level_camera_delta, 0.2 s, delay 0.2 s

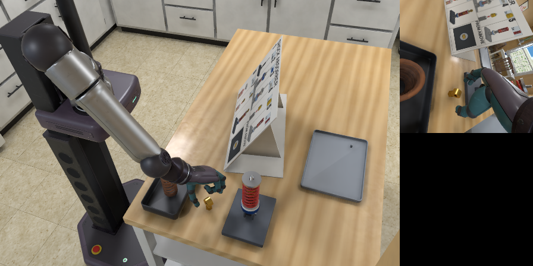R -41 863 586, 16 96 -22, 80 0 60, 64, tips 15 7 124, 24 86 126, 7 86 125, -10 41 66, -21 39 60. Base. Camera 930, -5 71 70, 100 7 0

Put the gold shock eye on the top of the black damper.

R501511500500500500473t500513500i499486500m500486500r500500500l500500500 B500500500
